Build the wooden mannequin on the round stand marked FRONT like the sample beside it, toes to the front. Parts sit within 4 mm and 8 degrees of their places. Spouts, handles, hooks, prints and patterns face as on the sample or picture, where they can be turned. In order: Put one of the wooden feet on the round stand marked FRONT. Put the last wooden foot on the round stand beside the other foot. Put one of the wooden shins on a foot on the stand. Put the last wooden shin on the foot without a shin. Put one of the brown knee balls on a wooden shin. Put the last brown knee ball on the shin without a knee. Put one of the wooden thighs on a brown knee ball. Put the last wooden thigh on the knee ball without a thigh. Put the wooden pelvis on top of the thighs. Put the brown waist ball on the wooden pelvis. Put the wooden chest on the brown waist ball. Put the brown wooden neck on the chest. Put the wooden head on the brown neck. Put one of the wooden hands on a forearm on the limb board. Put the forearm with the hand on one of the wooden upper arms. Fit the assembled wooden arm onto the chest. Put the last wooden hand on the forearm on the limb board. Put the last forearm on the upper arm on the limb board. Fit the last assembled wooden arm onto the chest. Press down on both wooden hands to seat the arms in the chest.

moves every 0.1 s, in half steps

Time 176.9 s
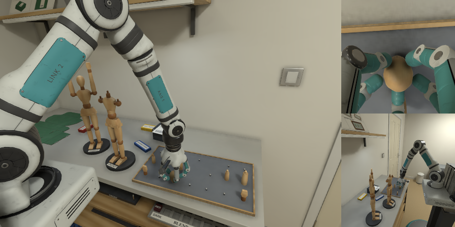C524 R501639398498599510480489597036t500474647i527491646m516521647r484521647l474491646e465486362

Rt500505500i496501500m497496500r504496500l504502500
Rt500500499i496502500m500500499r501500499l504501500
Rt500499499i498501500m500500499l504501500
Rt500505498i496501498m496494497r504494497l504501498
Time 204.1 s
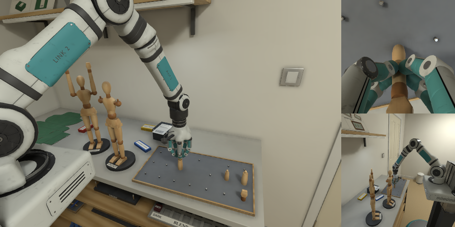C524 R509627417500600499508501600012t500487647i514495646m509513647r492512647l487496647e466483373

R497516497t500522486i474509481m482475479r516475479l529509478
R497520497i474509481
R497522497m483475479r517475479
R495518495
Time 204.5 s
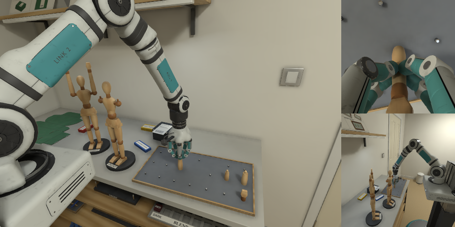C524 R509629417500600500508500600012t500488647i513496645m508513647r492512646l488496647e467484374

R495516495501500502500m482475478r517476479
hold
hold
R497506497
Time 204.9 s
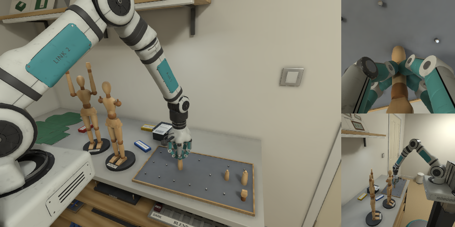C524 R508629417500600501507499600012t500488647i513496645m508513646r492512646l488496647e467484374

R498498499
R500496500
hold
Rt500516490i481506487m487480485r513481486l522507485
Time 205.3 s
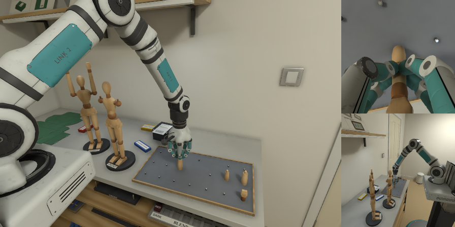C524 R509628418500600500507500600012t500487647i513496645m508513647r492512646l488496647e467484374

Ri482506488m487481486r512482487l521507486
hold
Rr513482486
Rt500508496i490503495m493490494r507490494l511503494
Rt500499500i499500500m500499500r500499500l501500500
Ri501500500m500501500r499500500l499500500
Rr500501499
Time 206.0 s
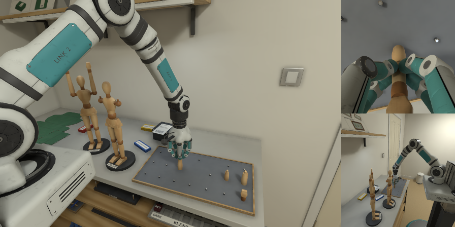C524 R509628417500600500508500600016t500485647i515495646m510514648r491513647l486495648e467483374

Rt500500499i500500499m500501499r500501499l500500499
Rt500499499i501500499r500501499l499500499
Rt500495499i504499499m503503499r497503499l495498499
Rt500490500i510497500m505507499r495506500l491497499
Rt500489500i512496501m507508500r493508500l489496500
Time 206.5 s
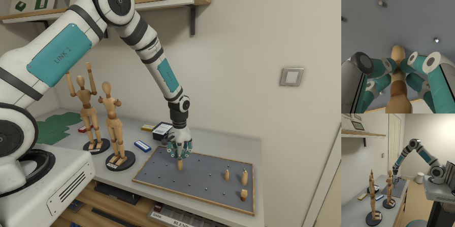C524 R509628418499600500508500600020t500482646i517494645m511516647r490515646l483495646e467484374

Ri509497501m505506500l492497500
Ri504499501m502502500r497503500
Ri500500501
hold
hold
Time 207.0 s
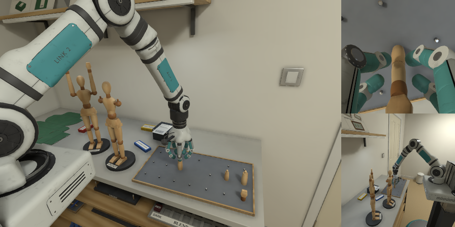C524 R509628418500600500508500600038t500473646i527491647m516522646r484522646l474492646e467484374

R498506499500506500500
R498516499500514500500
R498520499499516498500
R498518499499516498500
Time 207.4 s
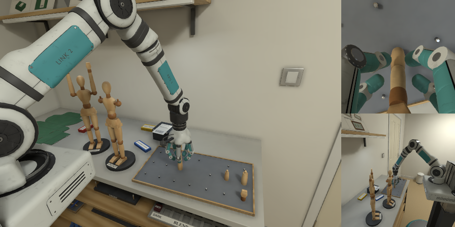C524 R508631418500600500514500599038t500473646i526491647m516522646r484522646l474492646e467485375

R498510499500510500500
R498504499
hold
hold
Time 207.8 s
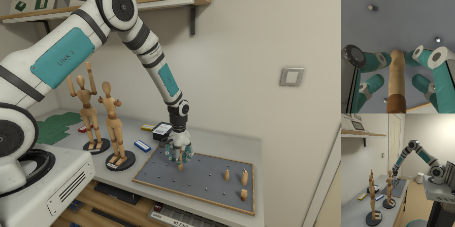C524 R508633418500600500520500598038t500473646i526491647m516522646r484522646l474492646e468486376

Rt500501500i497501499r501499500l501500500
Rt500505500i494502499m498497500r503497500l504501500
hold
Rt500505500i495502500m498497500r503497500l504501500
Rt500505500i496501500m497496500r502496500l504502500
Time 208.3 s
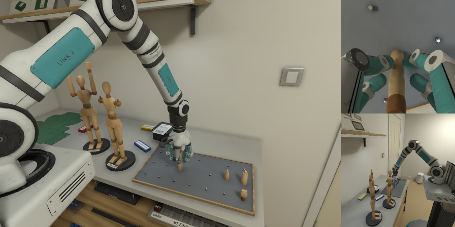C524 R508633418500600500520500598029t500478646i520493646m514519646r487519646l478493646e468486376

Rt500504500i496501500r502496500l504502500
Rt500505500i495502500m497496500r502496500l504502500
Rt500505500m497496500r503496500l504501500
Rt500505500i496502500m497496500r503496500l505501500
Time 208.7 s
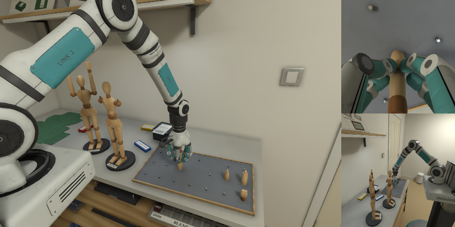C524 R508633418500600500520500598019t500484647i516495647m511515647r489514647l482494647e468486376

Rt500505500i495502500m497496500r503496500l505501500
Rt500499500i495501500m497496500r501500500l505501500
Rt500501499i499500499m499499499r501498499l501500499
Rt500505497i494502496m496495496r505493496l506502496
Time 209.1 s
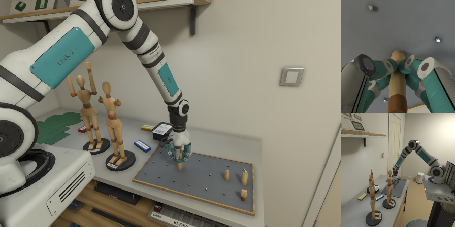C524 R508633418500600500520500598016t500485647i514495647m509513647r490514647l484495647e468486376

Rt500510495i488504492m493491493r508489493l511504493
R499496498t500512494i484505490m491488491r510486490l515505491
R498482499i485505491
R494466500l514505492
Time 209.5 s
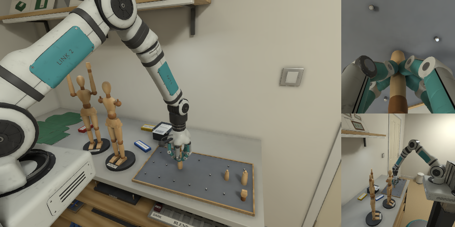C524 R508631418500600500520500598013t500487646i513496646m508512646r491513647l486495646e467486375

R478444504
R462426506
R449416510
R441414510
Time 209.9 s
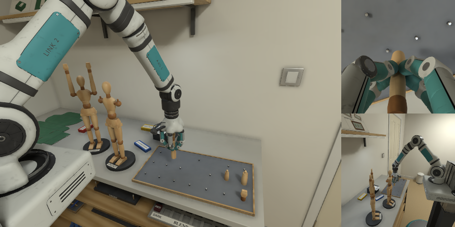C524 R501618419500600500520500598013t500487646i513496646m508512646r491513647l486495646e459475371

R437412511
R437412511
R439414513
R439414513
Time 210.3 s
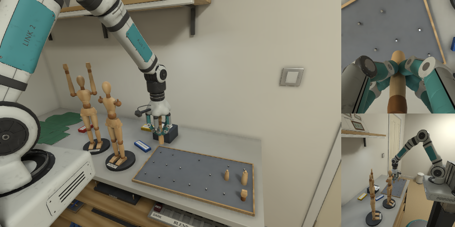C524 R486597422500600500520500598013t500487646i513496646m508512646r491513647l486495646e446464363

R439414511i486504491m492488492l513506492
R439414511
R439414511
R439414511
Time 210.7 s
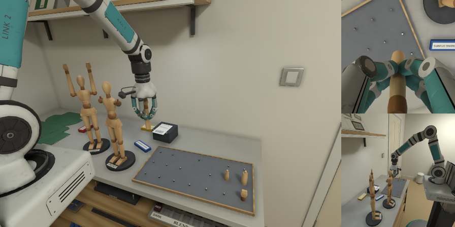C524 R473579425500600500520500598013t500487646i513496646m509512646r491513647l486495646e435457354

R439414511
R439414511
R439414513
R439414511
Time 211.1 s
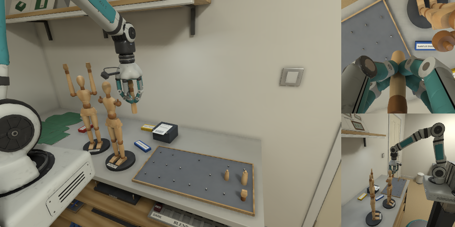C524 R459561428500600500520500598013t500487646i513496646m509512646r491513647l486495646e427453344

R439414511
R441416510
R444428509
R455444509
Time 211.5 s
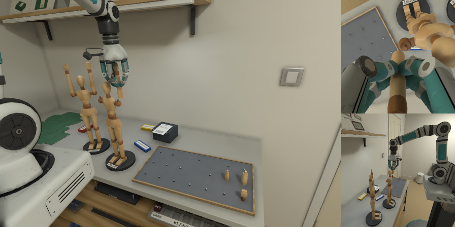C524 R447544430500600500519500598013t500487646i513496646m509512646r491513647l486495646e422451337

R470476504
R486502502
R496510499
hold
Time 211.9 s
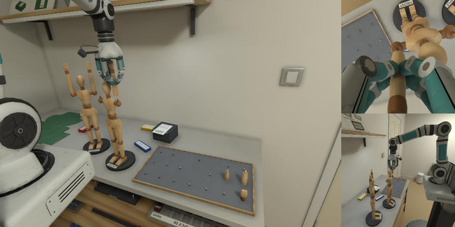C524 R443544431500600500519500598013t500487646i513496646m508512646r491513647l486495646e421451337

Ri486503492m493489493r509486490l513507492
hold
hold
hold
R503498497
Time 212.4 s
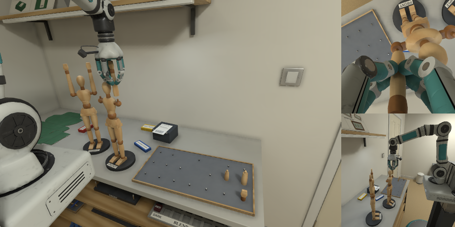C524 R443544431500600500519500598013t500487646i513496646m509512646r491513646l486495646e421451337

R505498496
hold
hold
hold
R501508498
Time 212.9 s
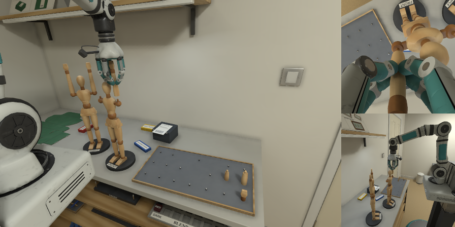C524 R444544431500600500519500598013t500487646i513496646m509512646r491513646l486495646e421451337

R501516496498502501500
R501516496
R501512498
R501510498
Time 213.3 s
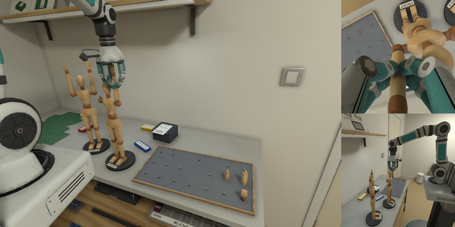C524 R444547431500600499520501598013t500487646i513496646m509512646r491513646l486495646e422451338

R501508498
R501504498
R501504498
hold
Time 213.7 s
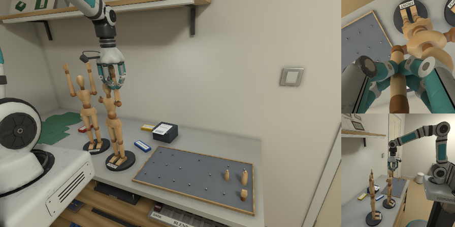C524 R444549431500600499520501598013t500487646i513496646m509512646r491513646l486495646e422451339

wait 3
R501498498
Ri487504492m492489493r509486491
hold
hold
Rt500505497i493502496m496494496r505492495l507503496
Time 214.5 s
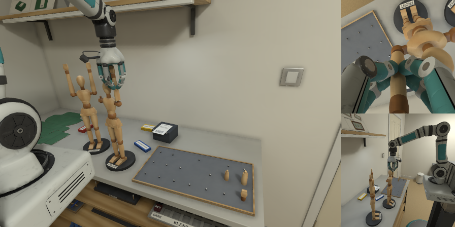C524 R444548431500600499520501598014t500486646i513496646m509512646r490513647l486495646e422451339

Rt500499500i500499500m500500499r500499500l501500500
Rm500501500r500501500l499500500
Ri501500500m500501500r500501500l499500500
Rt500499500m500501500r499501500
Ri501500500m501501500l499500500
Rt500495499i505498499m503504499r497504499l495499499
Rt500491500i510497500m505507500r495507499l490497500
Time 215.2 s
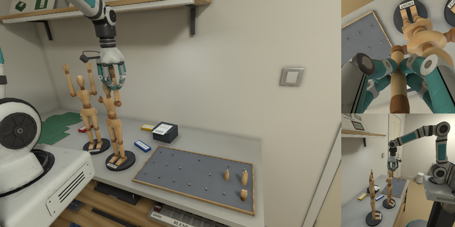C524 R444548431500600499520501598019t500483646i515495646m510514646r489515647l483494646e422451339

Rt500489500i512496500m507509500r494508499l488496500
Ri509497501m505506501l492498501
Rr498503501l497499501
Rt500498500
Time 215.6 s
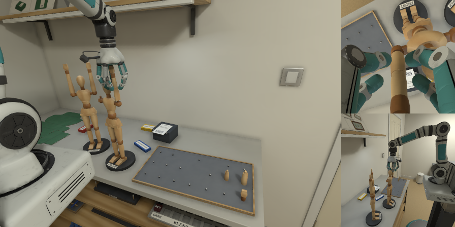C524 R444549431500600499520501598039t500473646i526492646m516522646r484523646l473491646e422451339

R501492498
R501482496
R501466496
R501450498
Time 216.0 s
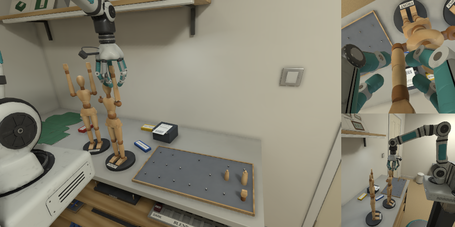C524 R444544431500600499520501598040t500472646i527491647m516522646r484523647l474491647e421451337

R501436498
R501426498
R501424498
R501434498
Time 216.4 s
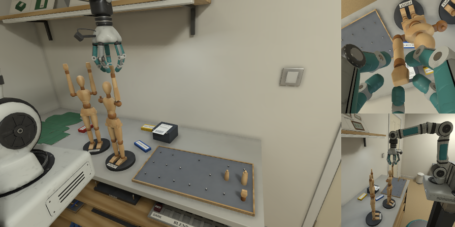C524 R444529431500600499520501598040t500472646i527491647m516522646r484523647l474491647e421450334

R501454498
R501478498
hold
hold
R501498498
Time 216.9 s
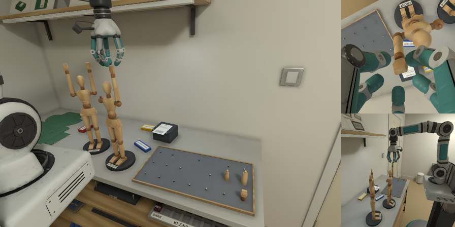C524 R444525431500600499520501598040t500472646i527491647m516522646r484523647l474491647e420450333

R501488498e500490500
R501474498e500474500
R501458496e500460500
R501448496e500456500
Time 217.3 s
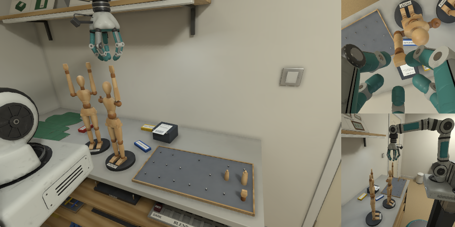C524 R444518431500600499520501598040t500472646i527491647m516522646r484523647l474491647e420446333

R501446498e500456500
R503452497e500458500
R503458497e500458500
R501466498e501458502
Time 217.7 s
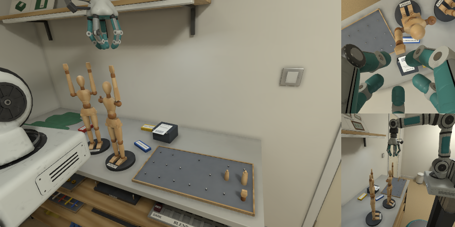C524 R444508431500600499520501598040t500472646i527491647m516522646r484523647l474491647e420436333

R501482498e501470502
hold
hold
hold
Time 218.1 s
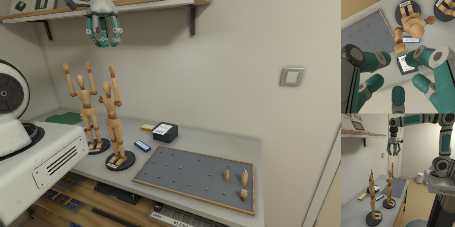C524 R444507431500600499520501598040t500472646i527491647m516522646r484523647l474491647e420433333

hold
R514510490t500501500i499500500m499500500r501499500l502501500
R531526483t500504500i496501500m498497500r502497500l504501500
R549546474500502500500t500503499i495502498m497496498r503495498l505502498
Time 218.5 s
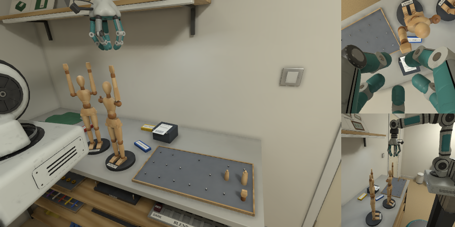C524 R448511429500600499520501598036t500474646i525492647m515521646r485521647l476492647e421433333

R562560468500506500500t500501500i499500500m500499500r501498500l502501500
R571570464500510500500t500501500i499500500m499500500r501499500l501500500
R574572461500510500500t500504499i495502498m497496498r503495498l506502498
R574572461500510500500t500500501i500500501m500500501r500499500l500499500
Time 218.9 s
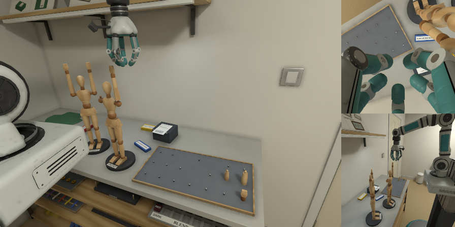C524 R462526422499600499527502596029t500477646i522493645m513518645r487518646l480493646e423433334

R574572461500510500500t500501499i498501499m499498499r502497499l503501499
R574574461501512498500t500499501i502499501m501501501r499502501l497499501
R572574461501514498500r499502501
R572572461499514498500m501501501
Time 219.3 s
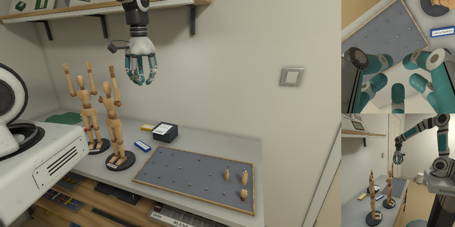C524 R478542414499600499536501593031t500476647i522493646m514519646r486518646l478493646e427434338

R573572463499512498500
R573572463502514499500
R572574461502514499500
R572574461499514498500
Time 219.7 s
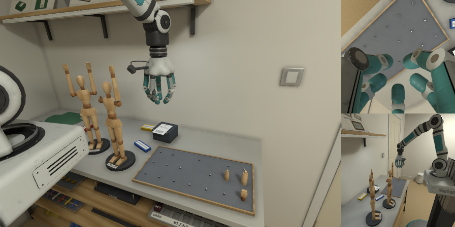C524 R494558406499600500545501589032t500476647i523492646m514519646r486519647l478493646e437437344

R572572461499514498500
R573572463499516498500
R573572463499516498500
R573572463501514498500
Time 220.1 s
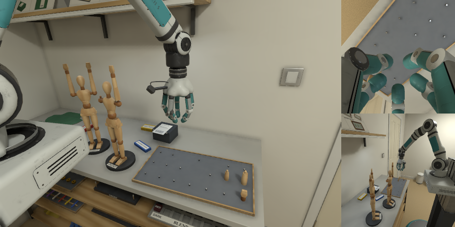C524 R510574399499600499555501584032t500476647i523492646m514519646r486519647l478493646e450443351

R572572461502514499500
R572572461500514500500
R570572462499514498500
R570572462499514498500
